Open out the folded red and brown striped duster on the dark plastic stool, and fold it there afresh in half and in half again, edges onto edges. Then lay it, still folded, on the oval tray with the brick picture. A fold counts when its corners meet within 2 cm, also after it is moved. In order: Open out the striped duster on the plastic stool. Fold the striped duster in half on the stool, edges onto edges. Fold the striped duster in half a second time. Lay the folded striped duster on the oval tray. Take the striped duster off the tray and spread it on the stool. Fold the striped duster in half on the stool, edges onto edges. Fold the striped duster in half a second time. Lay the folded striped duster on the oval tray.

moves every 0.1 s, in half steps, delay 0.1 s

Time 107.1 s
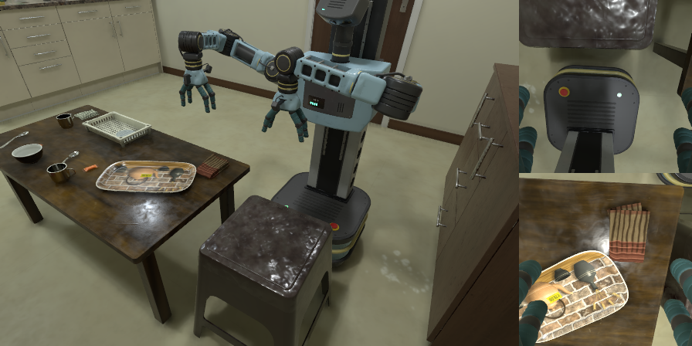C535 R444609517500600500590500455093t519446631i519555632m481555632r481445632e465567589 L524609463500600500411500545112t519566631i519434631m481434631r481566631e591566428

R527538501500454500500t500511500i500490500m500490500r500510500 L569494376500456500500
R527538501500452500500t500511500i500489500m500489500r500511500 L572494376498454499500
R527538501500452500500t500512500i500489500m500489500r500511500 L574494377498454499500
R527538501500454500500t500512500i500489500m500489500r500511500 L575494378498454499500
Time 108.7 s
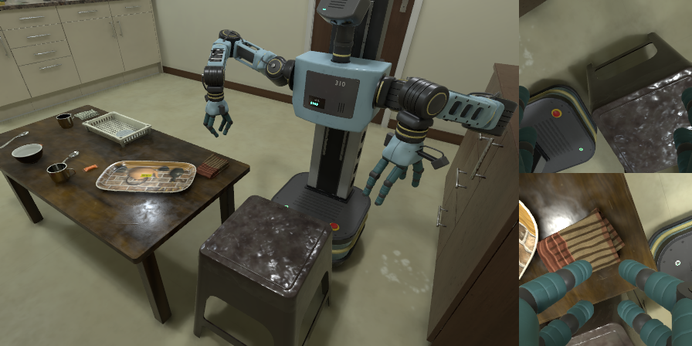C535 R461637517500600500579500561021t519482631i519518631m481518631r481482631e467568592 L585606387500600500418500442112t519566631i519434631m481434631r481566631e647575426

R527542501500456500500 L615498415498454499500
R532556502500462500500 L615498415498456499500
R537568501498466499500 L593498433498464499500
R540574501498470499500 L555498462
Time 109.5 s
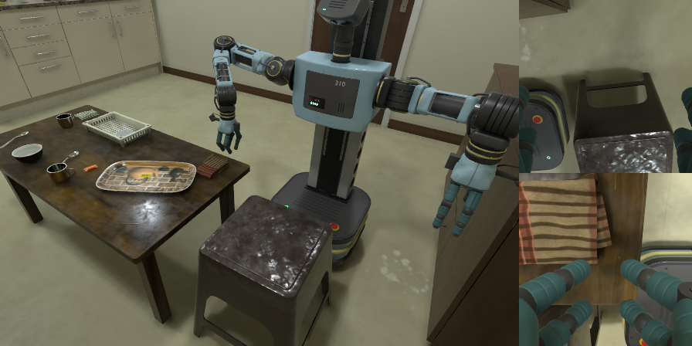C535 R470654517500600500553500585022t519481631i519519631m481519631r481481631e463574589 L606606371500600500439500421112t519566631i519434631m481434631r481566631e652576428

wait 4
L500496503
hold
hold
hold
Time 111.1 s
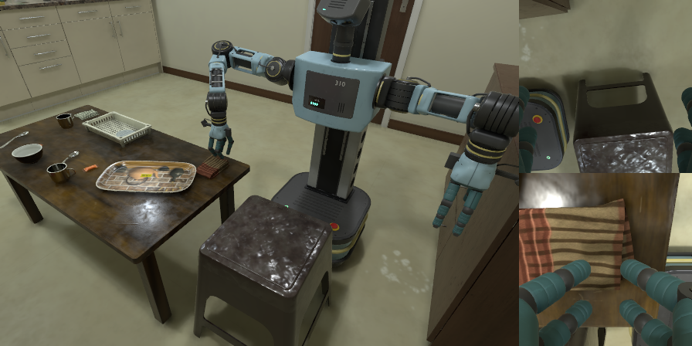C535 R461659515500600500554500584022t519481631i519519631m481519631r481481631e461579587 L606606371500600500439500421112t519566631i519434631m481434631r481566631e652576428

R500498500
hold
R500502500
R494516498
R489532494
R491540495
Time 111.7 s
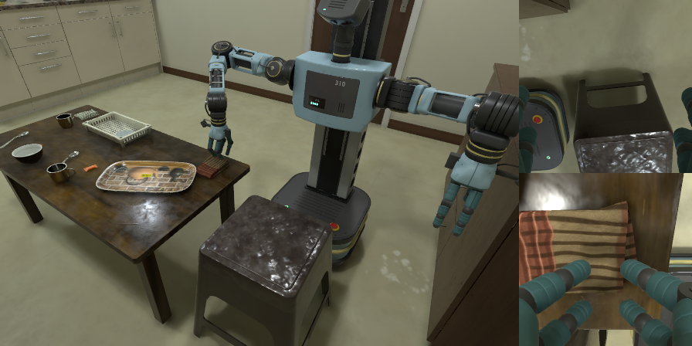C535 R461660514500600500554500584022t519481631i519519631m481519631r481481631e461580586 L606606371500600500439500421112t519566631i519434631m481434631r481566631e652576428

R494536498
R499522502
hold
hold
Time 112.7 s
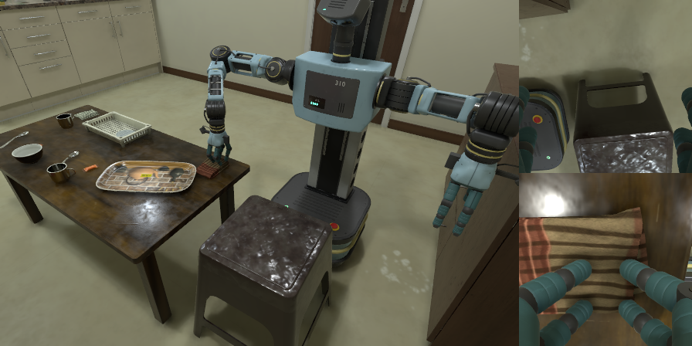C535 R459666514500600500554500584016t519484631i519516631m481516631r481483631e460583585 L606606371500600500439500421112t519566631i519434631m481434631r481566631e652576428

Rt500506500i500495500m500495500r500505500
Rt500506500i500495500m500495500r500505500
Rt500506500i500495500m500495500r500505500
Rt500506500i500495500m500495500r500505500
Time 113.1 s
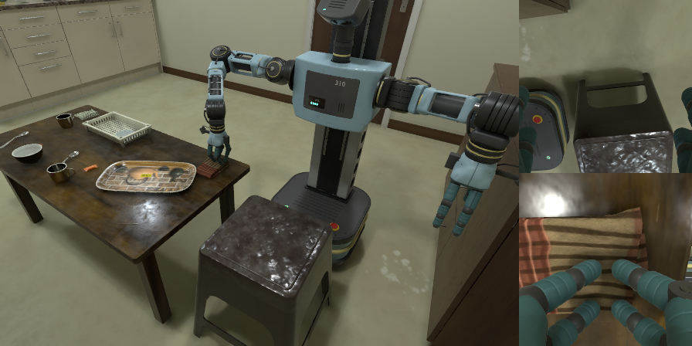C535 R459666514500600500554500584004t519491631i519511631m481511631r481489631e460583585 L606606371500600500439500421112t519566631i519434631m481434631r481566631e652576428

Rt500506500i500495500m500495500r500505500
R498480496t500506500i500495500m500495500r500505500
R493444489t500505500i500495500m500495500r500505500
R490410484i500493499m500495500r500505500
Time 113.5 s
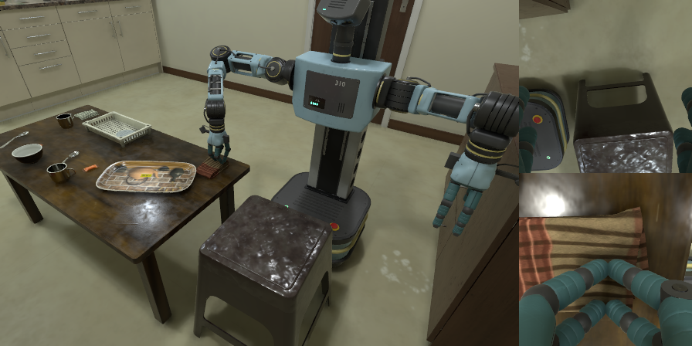C535 R459663513500600500554500584000t519496632i519509632m481507632r481493632e460583585 L606606371500600500439500421112t519566631i519434631m481434631r481566631e652576428

R489394481t500504499i500492499m500494500r500506500
R489390481t500504498i500495498m500497499r500503499
R489388481t500500498i500496498
R489382481499504502500
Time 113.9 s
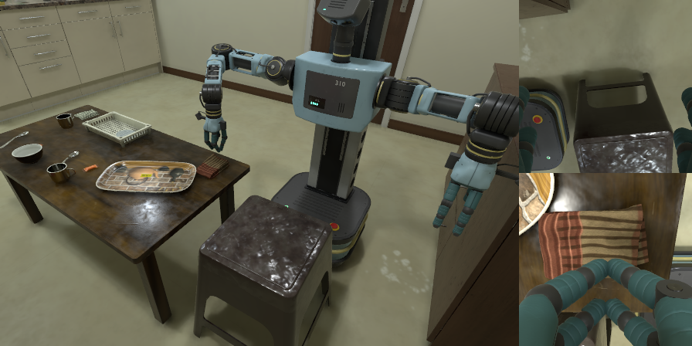C535 R457644510499600500554501584000t519496632i519508633m481507633r481493633e460581586 L606606371500600500439500421112t519566631i519434631m481434631r481566631e652576428

R489374481496508505500
R492366481494514508500t500508496i500487494m500488494r500512494
R498364480493516509500t500511495i500483492m500484492r500516492
R509374472493518509500t500508496i500488494m500488494r500512494e467558428
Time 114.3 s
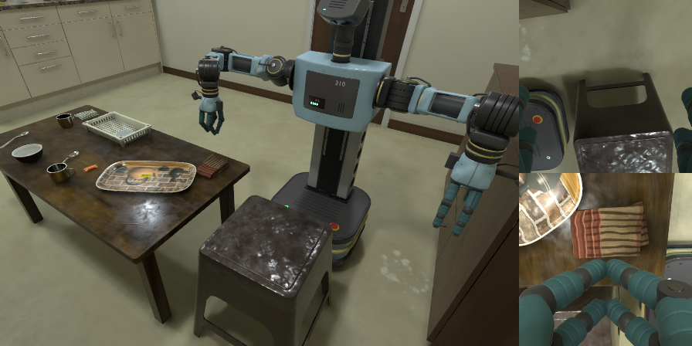C535 R455622506495600496559506581000t519495631i519506632m481506632r481494632e458585582 L606606371500600500439500421112t519566631i519434631m481434631r481566631e652576428

R529394459491522505500t500503499i500495498m500495498r500505498e466538407
R550416443490526503500t500502499m500496498r500504498e467508403
R575442427490530497500e477486400 Le500490503
R593466418489532494500i500495498e478474401
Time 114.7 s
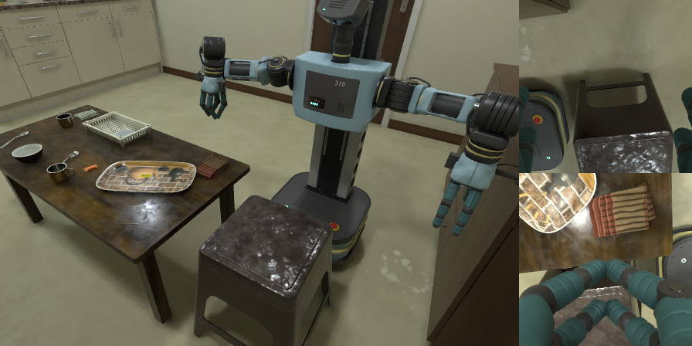C535 R462606497492599492570511571000t519494632i519507632m481506632r481494632e453589567 L606606371500600500439500421112t519566631i519434631m481434631r481566631e652576428

R604488413489532491500e484472404
R606500413489530491500t500503498i500495497e495464407 Le498496499
R608504412489530491500e499462408
R608506412487530490500m500495497r500505497e507468401
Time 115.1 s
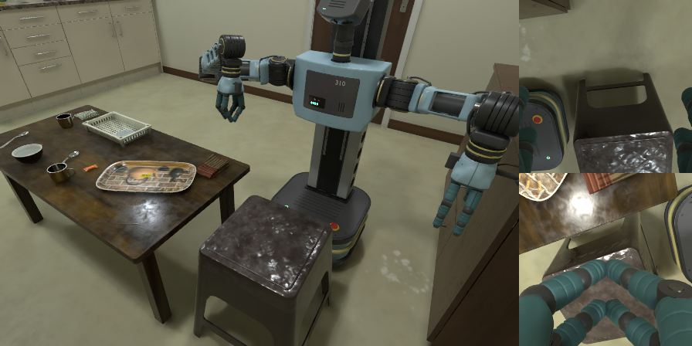C535 R480605482494599487582512556000t519494631i519507631m481506632r481494632e451583550 L606606371500600500439500421112t519566631i519434631m481434631r481566631e652574428

R608506412487530490500i500494497m500494497r500506497
R608506412489530489500
R609508413489528489500
R609506413486528489500i500495498m500495498r500505498
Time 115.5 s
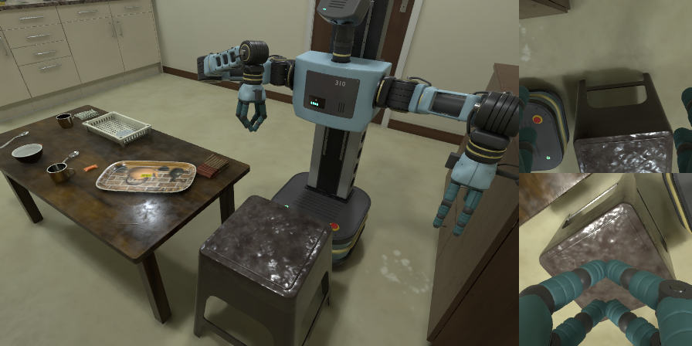C535 R498606466496598483591510540000t519494631i519507631m481506631r481494631e455580531 L606606371500600500439500421112t519566631i519434631m481434631r481566631e652574428

R609506413486530489500
R608506412486530489500
R608506412487530490500t500502499e564488403
R608508412487530490500e573484407
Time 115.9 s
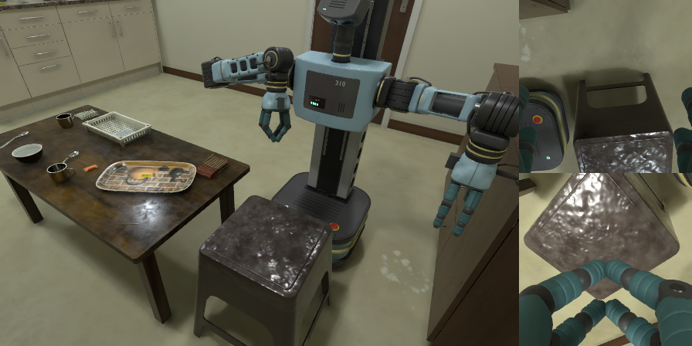C535 R516607451498597477597508522000t519494631i519507631m481506631r481494631e464578512 L606606371500600500439500421112t519566631i519434631m481434631r481566631e652574428

R609506413487530490500 L499498502
R609506413486530489500m500496498r500504498
R609506413486528489500
R609506413486528489500
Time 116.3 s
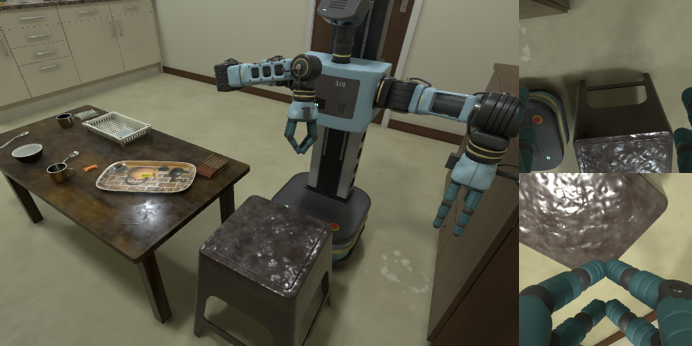C535 R535608435498596471600504504000t519494631i519507631m481506631r481494631e479576498 L606606371500600500439500421112t519566631i519434631m481434631r481566631e652575428

R609506413486530489500i500496498
R609506413486530489500
R608508412486530489500
R597506421487526490500m500496498r500504498
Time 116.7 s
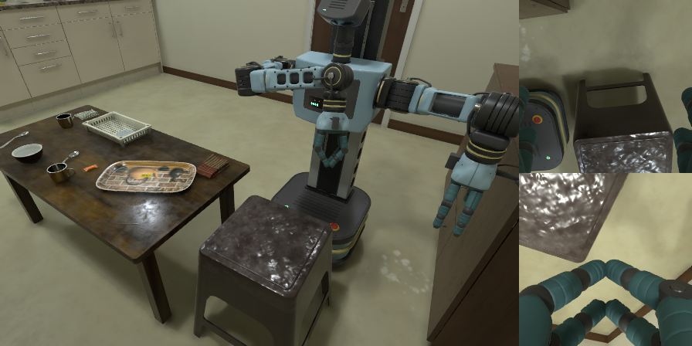C535 R553609420497594466599498486000t519494631i519507631m481506631r481494631e498575488 L606606371500600500439500421112t519566631i519434631m481434631r481566631e652575428

R565504449491518493500
R531502476
hold
Rt500502499
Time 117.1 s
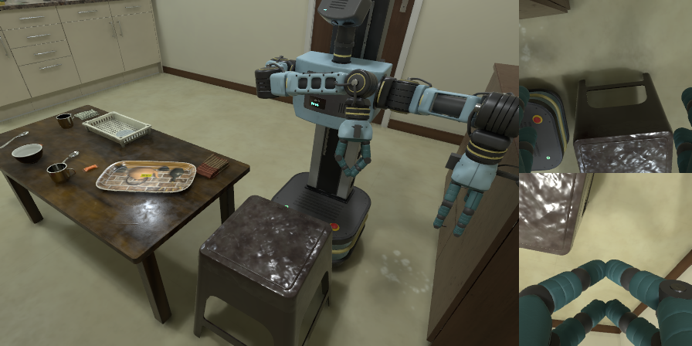C535 R561610413497593462598495479000t519494631i519507631m481506631r481494631e508575485 L606606371500600500439500421112t519566631i519434631m481434631r481566631e652575428

hold
R491500511500496500500t500501499i500497498m500497498r500503498
R459504536506488502500t500495499i500503499m500503499r500497499e449500510
R427508564513480503500t500487500i500512500m500513500r500488500e411508522
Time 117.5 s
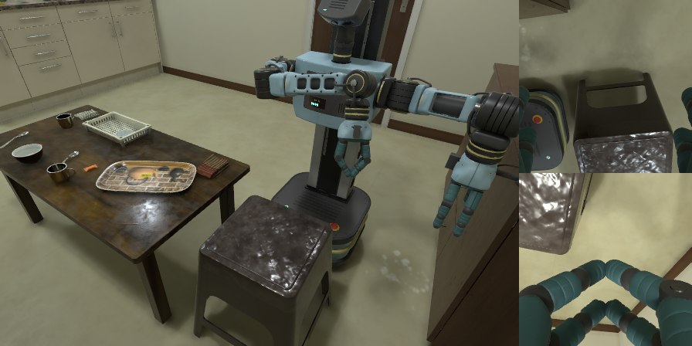C535 R560610414497593463598495481000t519493630i519507631m481507631r481493631e505575486 L607606371500600500439500421112t519566631i519434631m481434631r481566631e652575428

R403512581518476504500t500484501i500516501m500517501r500483501e388514536
R397514589518474504500i500514501m500514501r500486501e390518543
R397516589519472505500t500494500i500508500m500507500r500492500e398520549
R398516591519472505500t500499500i500503500r500498500e406518555
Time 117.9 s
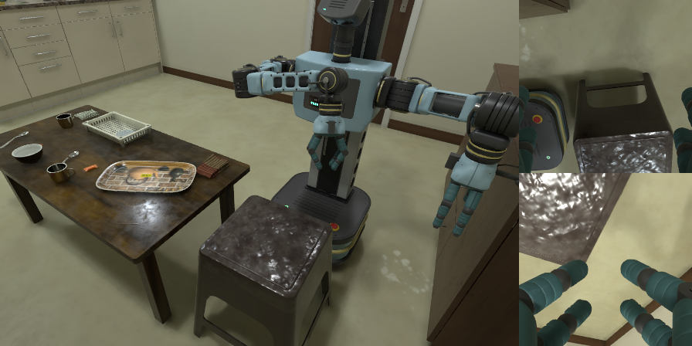C535 R543612429500596471600498495028t519478631i519522631m481522631r481478631e486577493 L606606371500600500439500421112t519566631i519434631m481434631r481566631e652575428

R398516591522472504500i500500499
R397514589522472504500t500501500i500499500m500499500r500501500
R397514589522472504500t500501500
R397516589519472505500t500501500
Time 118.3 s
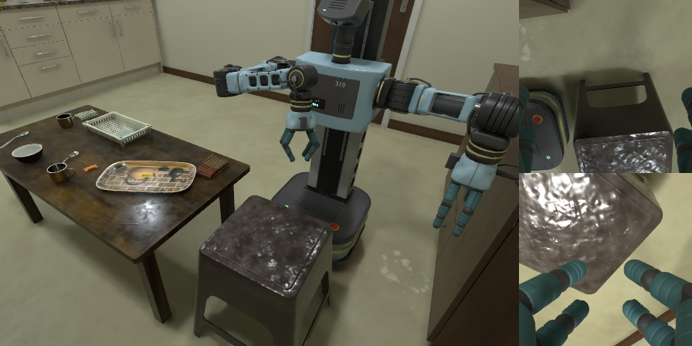C535 R525615444502598482599501512027t519478631i519522631m481522631r481478631e471581504 L606606371500600500439500421112t519566631i519434631m481434631r481566631e652575428

R398518591519472505500i500499500r500501500
R400522592521472506500t500501500m500499500
R403526591521472506500t500501500i500499500r500501500e449516584
R404530593519470505500r500501500e453512593
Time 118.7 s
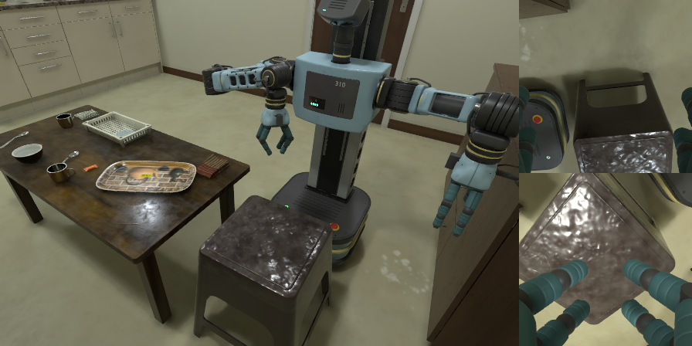C535 R508619459501600492596501528026t519479631i519521631m481521631r481479631e460585519 L606606371500600500439500421112t519566631i519434631m481434631r481566631e652575428

R406534594515468504500
R407538595510464503500
R410542595506460502500
R413548594504458501500
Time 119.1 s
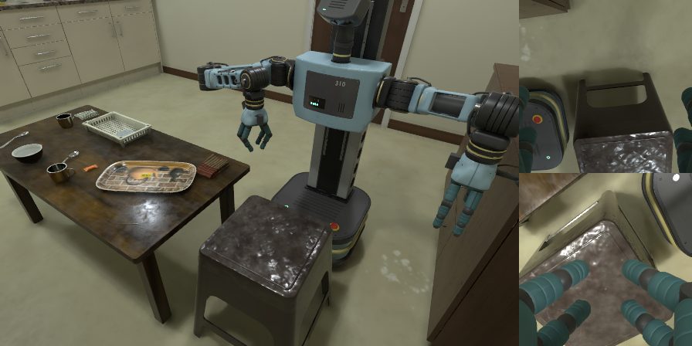C535 R493625475500600499588501547025t519480631i519520631m481520631r481480631e453588539 L606606371500600500439500421112t519566631i519434631m481434631r481566631e652575428

R416552597502458501500
R419556597502460501500
R420556595502460501500
R421558593502460501500
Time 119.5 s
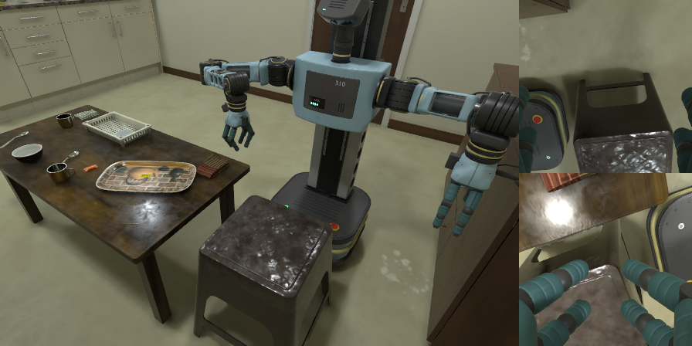C535 R478635491500600499574500567025t519480631i519520631m481520631r481480631e452589563 L606606371500600500439500421112t519566631i519434631m481434631r481566631e652575428

R421560593502458501500
R427562590502462501500
R437566577502470501500
R449570564502480501500
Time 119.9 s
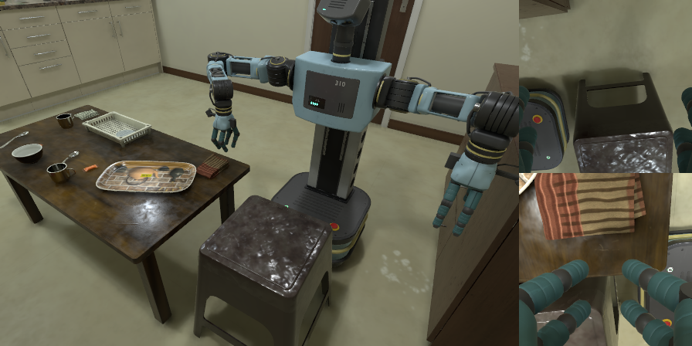C535 R466646506501600500557500582025t519480631i519520631m481520631r481480631e459586583 L606606371500600500439500421112t519566631i519434631m481434631r481566631e652575428

R460576550
R470570538
R483548522
hold
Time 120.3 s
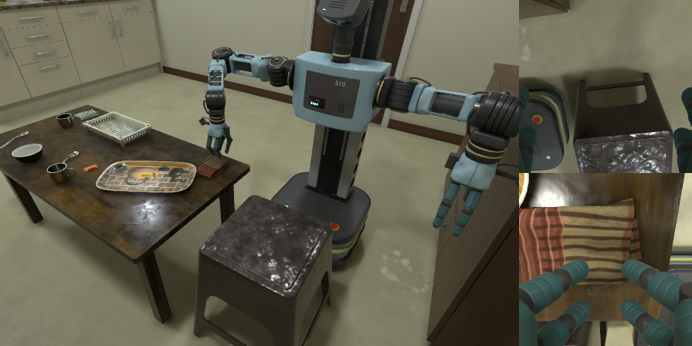C535 R460658513500600500553499585025t519480631i519520631m481520631r481480631e461585588 L606606371500600500439500421112t519566631i519434631m481434631r481566631e652575428

R499504504
hold
hold
R500522500
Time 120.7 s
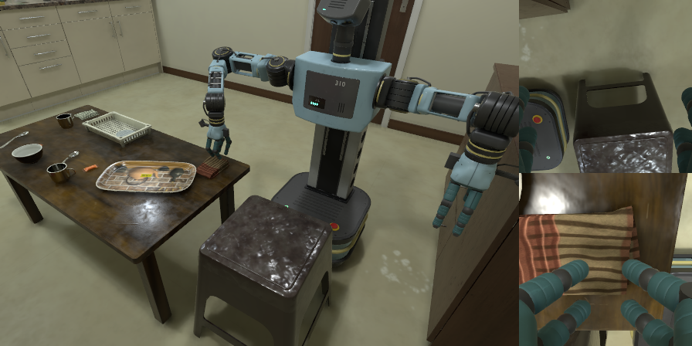C535 R460658514500600500553500585025t519480631i519520631m481520631r481480631e462585588 L606606371500600500439500421112t519566631i519434631m481434631r481566631e652575428

R500542500
R500550500
R502540501
R502524501
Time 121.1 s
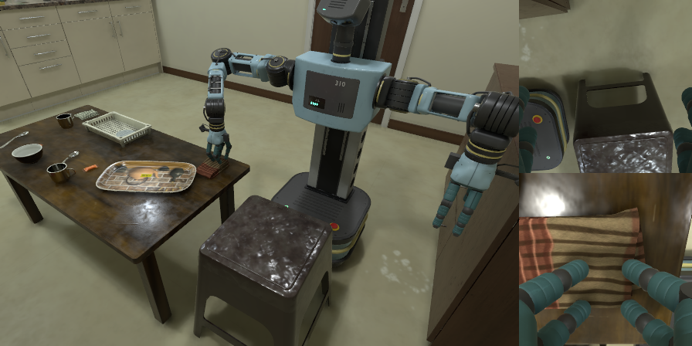C535 R459665514500600500553500585025t519480631i519520631m481520631r481480631e460586586 L606606371500600500439500421112t519566631i519434631m481434631r481566631e652575428

hold
hold
hold
Rt500505500i500495500m500495500r500505500
hold
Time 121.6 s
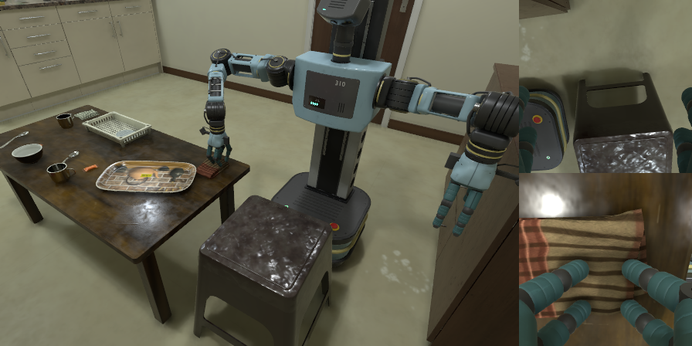C535 R460667514500600500553500585023t519481631i519520631m481520631r481480631e460587586 L606606371500600500439500421112t519566631i519434631m481434631r481566631e652575428

Rt500505500m500495500r500505500
Rt500505500i500495500m500495500r500505500
Rt500505500i500495500m500495500r500505500
Rt500505500i500495500m500495500r500506500
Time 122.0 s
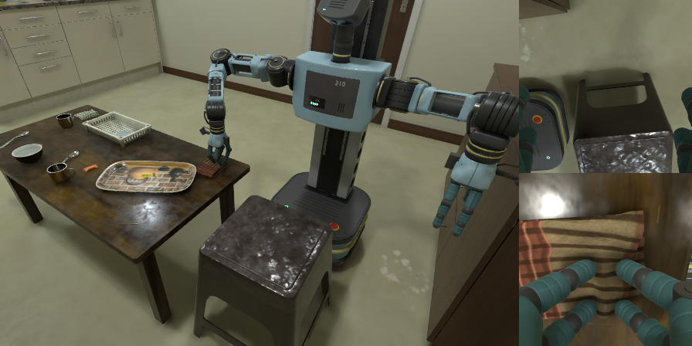C535 R460667514500600500553500585011t519487631i519514631m481514631r481486631e460587586 L606606371500600500439500421112t519566631i519434631m481434631r481566631e652575428

Rt500505500i500495500m500495500r500506500
Rt500505500i500495500m500495500r500506500
Rt500506500i500495500m500495500r500506500
Rt500506500i500494500m500495500r500506500
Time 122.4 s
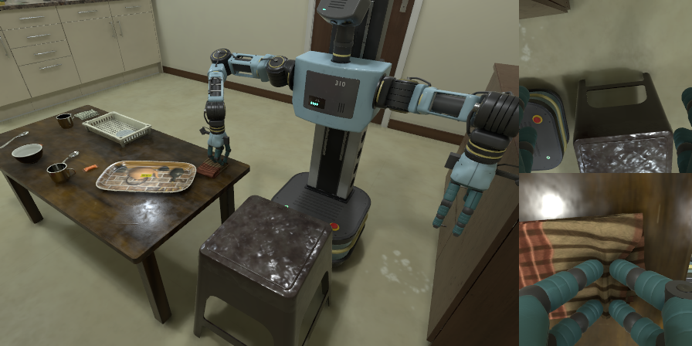C535 R459667514500600500553500585002t519492632i519510632m481510632r481491632e460587586 L606606371500600500439500421112t519566631i519434631m481434631r481566631e652575428

Rt500506499i500494499m500494499r500507499
Rt500507499i500493499m500493499r500508499
Rt500503498i500496498m500492498r500504498
Rt500513494i500481491m500482491r500519490
Rt500522486i500467479m500467479r500533478
Rt500530480i500458468m500459467r500543466
R500498500m500459468r500542467
R500480497t500529481
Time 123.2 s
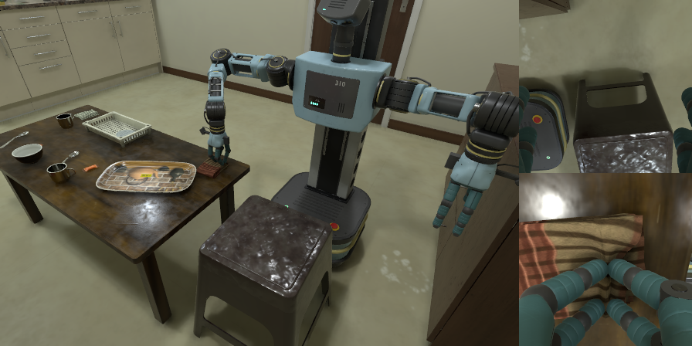C535 R459667514500600500553500585000t518495632i519509632m481508632r481492633e460587586 L606606371500600500439500421112t519566631i519434631m481434631r481566631e652575428

R495460493
R493438489
R490428487
R491418483
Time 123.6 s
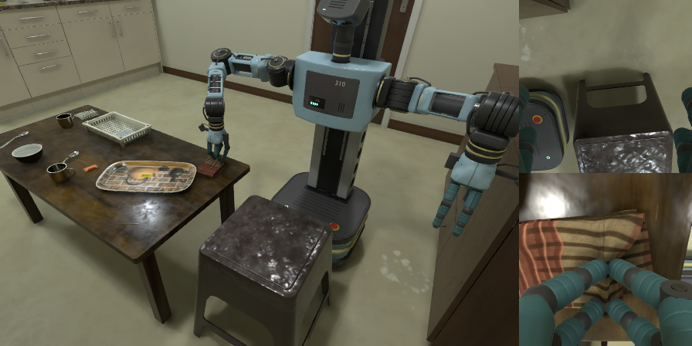C535 R459660512500600500553500584000t518495632i519509632m481508632r481492633e461585587 L606606371500600500439500421112t519566631i519434631m481434631r481566631e652575428

R489418481
R493440487
R497468495
hold
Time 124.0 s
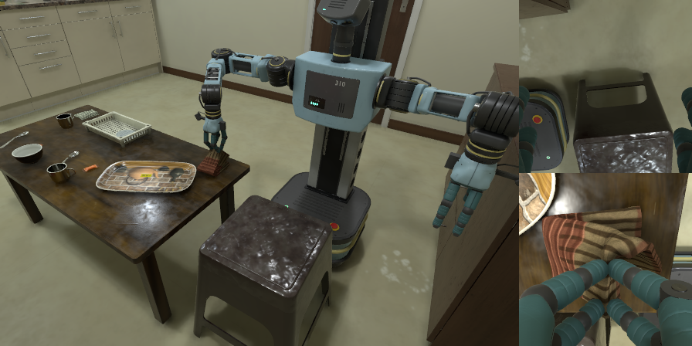C535 R457647510500600500553500585000t518495632i519509632m481508632r481492633e460585586 L606606371500600500439500421112t519566631i519434631m481434631r481566631e652575428

hold
hold
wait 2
R497462495
R493422489499502502500
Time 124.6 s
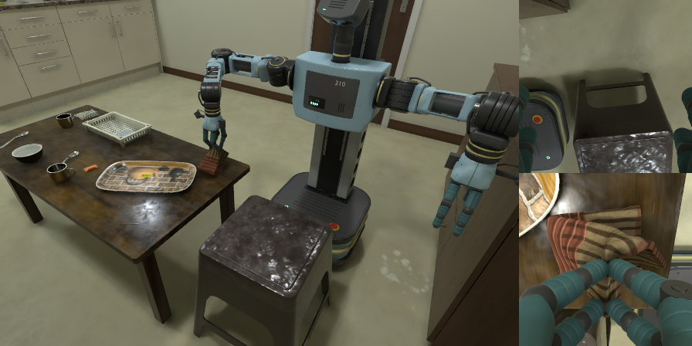C535 R457646509500600500553500585000t518495632i519509632m481508632r481492633e460585586 L606606371500600500439500421112t519566631i519434631m481434631r481566631e652575428

R491386485496506505500
R492372484494512508500
R496364482491516511500
R504366475491518511500
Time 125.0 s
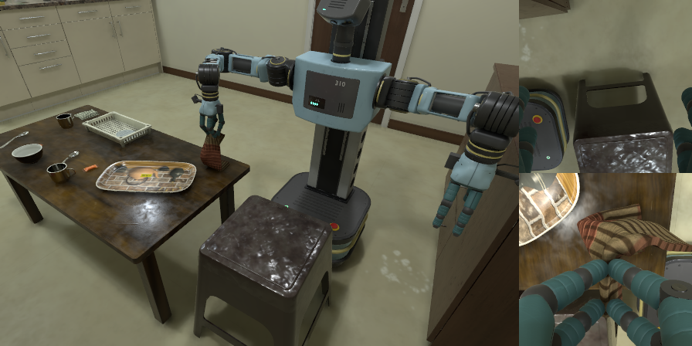C535 R455622506495600496559506581000t518495632i519509632m481508632r481492633e459584583 L606606371500600500439500421112t519566631i519434631m481434631r481566631e652575428

R527380460491524508500e473492438 Le497500500
R554402441489528504500e467490416
R579434425488532499500e468490401
R595466417489532494500e473492395
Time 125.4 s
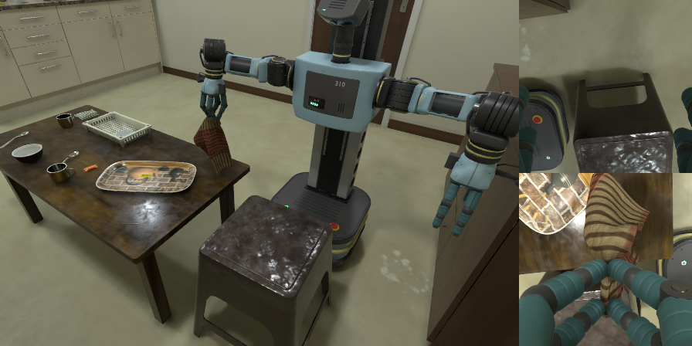C535 R462607497491599492569512571000t518495632i519509632m481508632r481492633e454582571 L606606371500600500439500421112t519566631i519434631m481434631r481566631e652574428

R604490414489532491500e481494388
R608500412487530490500e488496389
R609504410487530490500e496494385
R609506410489530489500
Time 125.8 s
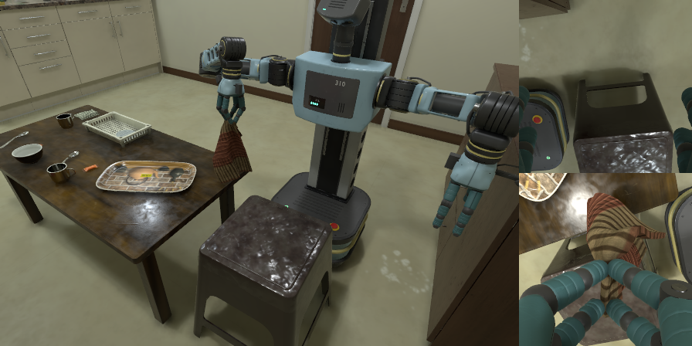C535 R480606482494599487582512556000t518495632i519509632m481508632r481492633e451581552 L606606371500600500439500421112t519566631i519434631m481434631r481566631e652574428

R608506412489530489500
R609508413489530489500
R609506413487530490500
R609506413487530490500m500460469
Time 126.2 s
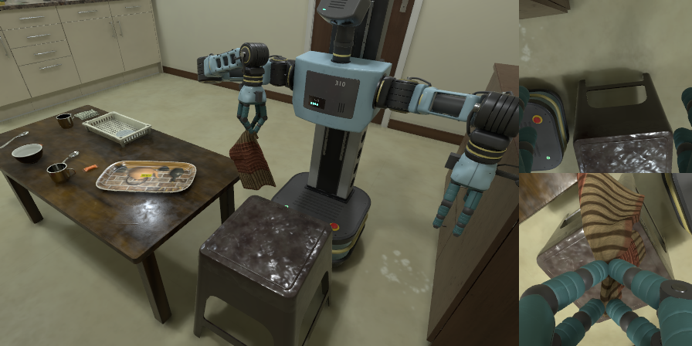C535 R499607466497598482591510540000t518495632i519509632m481508632r481492633e455580531 L606606371500600500439500421112t519566631i519434631m481434631r481566631e652574428

R609506413487530490500
R608506412487530490500e558486398
R608506412487528490500
R608506412487528490500
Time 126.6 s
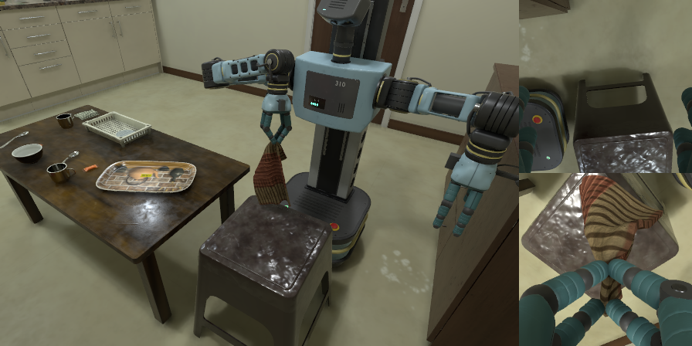C535 R517608451498597477597507523000t518495632i519509632m481508632r481492633e464578512 L606606371500600500439500421112t519566631i519434631m481434631r481566631e652575428

R609506413487530490500
R609508413486530489500
R609508413485530490500
R608506412485530490500
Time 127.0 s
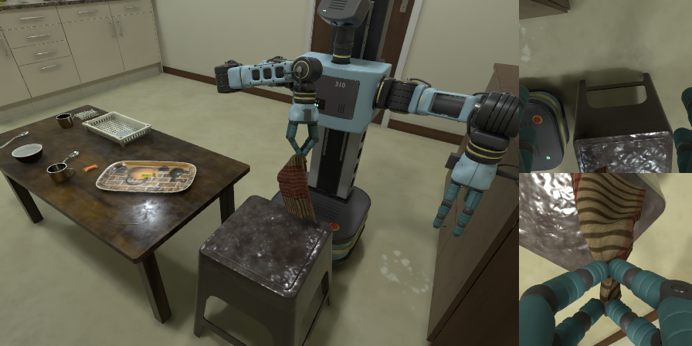C535 R536610435498596471600503505000t518495632i519509632m481508632r481492633e479577498 L606606371500600500439500421112t519566631i519434631m481434631r481566631e652575428

R608506412486530492500
R608506412487530490500e613490447
R609506413487528490500
R603504418486528492500
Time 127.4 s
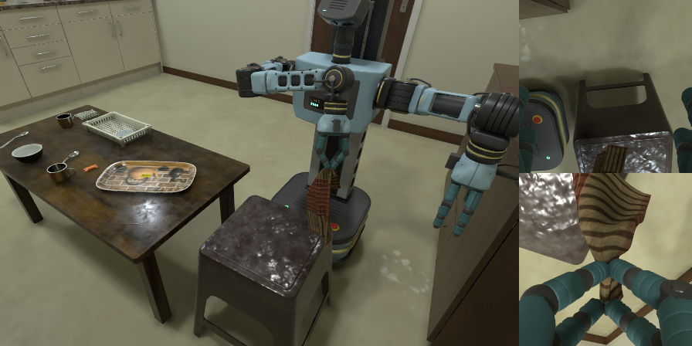C535 R554611420497594466599498487000t518496631i519509632m481507632r481492633e499575487 L606606371500600500439500421112t519566631i519434631m481434631r481566631e652574428

R571504442489520494500
hold
R509500492t501526482i500460469
Ri500461470
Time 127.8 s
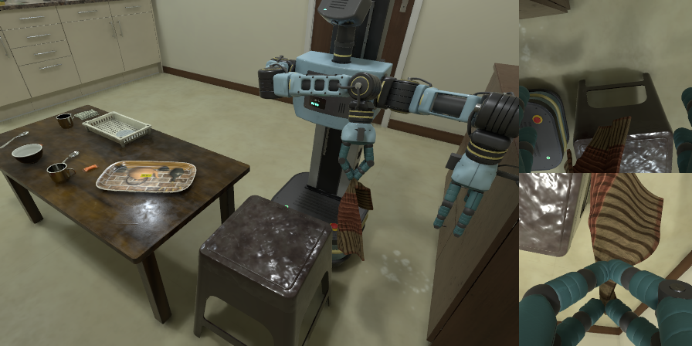C535 R563611412496593463598495479000t518498630i519507632m481507632r481492633e511575485 L606606371500600500439500421112t519566631i519434631m481434631r481566631e652574428

hold
hold
R499498502498500499500
hold
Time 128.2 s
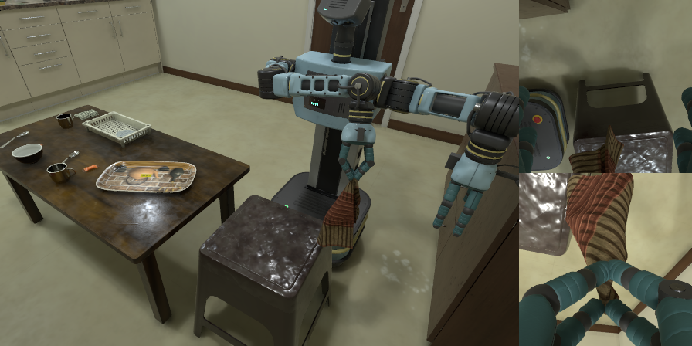C535 R563611412497593462598495479000t518498630i519507632m481507632r481492633e510575485 L606606371500600500439500421112t519566631i519434631m481434631r481566631e652574428

hold
hold
hold
hold
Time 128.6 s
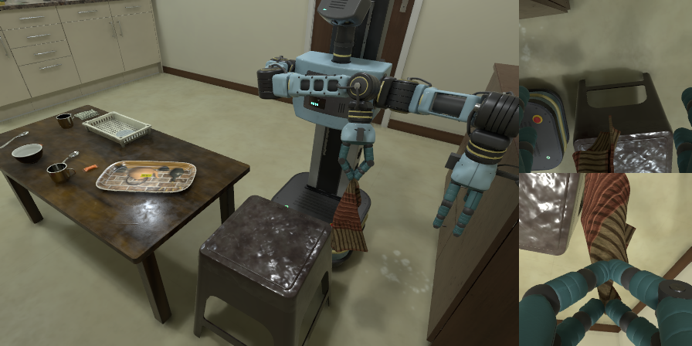C535 R563611412497592462598495479000t518498630i519507632m481507632r481492633e510575485 L606606371500600500439500421112t519566631i519434631m481434631r481566631e652574428

hold
hold
hold
hold
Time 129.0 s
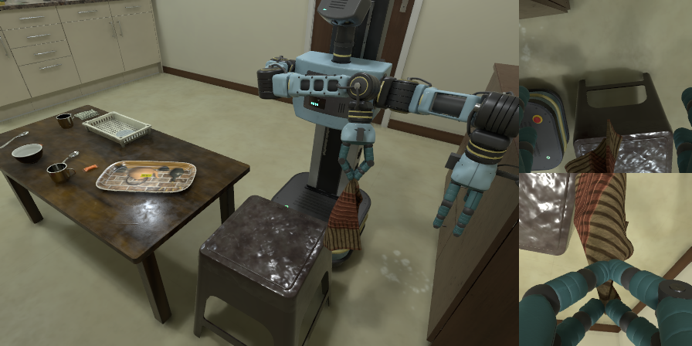C535 R563611412497592462598495479000t518498630i519507632m481507632r481492633e510575485 L606606371500600500439500421112t519566631i519434631m481434631r481566631e652574428

hold
hold
hold
hold
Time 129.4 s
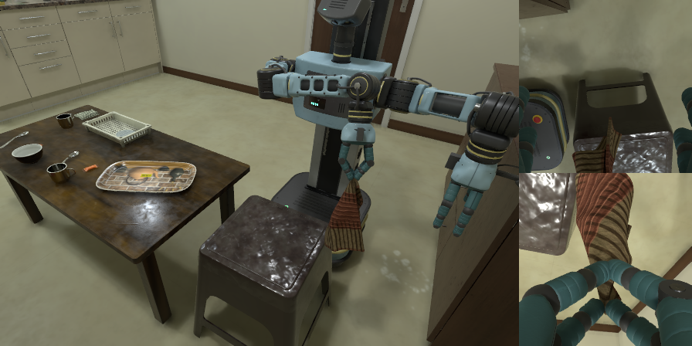C535 R563611412497592462598495479000t518498630i519507632m481507632r481492633e510575485 L606606371500600500439500421112t519566631i519434631m481434631r481566631e652574428

hold
hold
hold
hold
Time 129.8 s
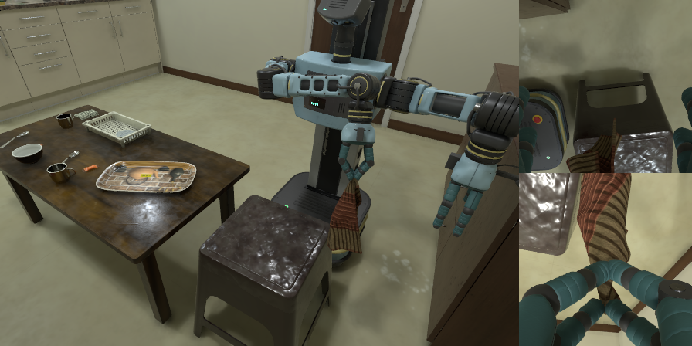C535 R563611412497592462598495479000t518498630i519507632m481507632r481492633e510575485 L606606371500600500439500421112t519566631i519434631m481434631r481566631e652574428

hold
hold
hold
hold
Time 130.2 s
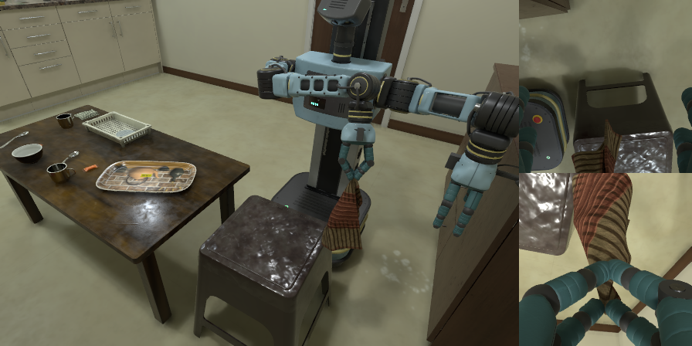C535 R563611412497592462598495479000t518498630i519507632m481507632r481492633e510575485 L606606371500600500439500421112t519566631i519434631m481434631r481566631e652574428

hold
hold
hold
hold
